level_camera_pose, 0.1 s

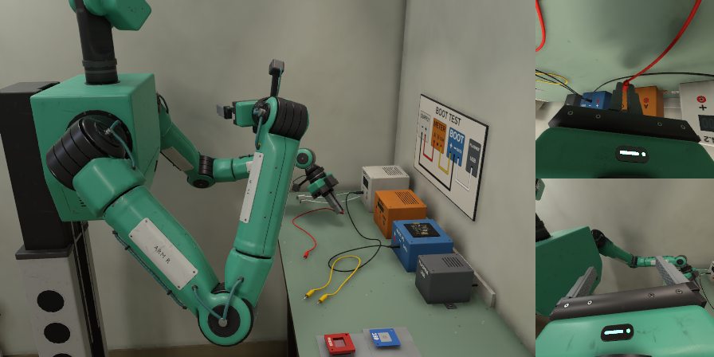R -51 211 1039, -37 7 93, 93 1 37, 110. L 230 652 1463, 54 75 -37, 58 -1 82, 9. Base. Camera 1530, -1 34 94, 100 2 0
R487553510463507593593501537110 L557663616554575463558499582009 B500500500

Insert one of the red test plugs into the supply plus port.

L560663624559576473543499590000
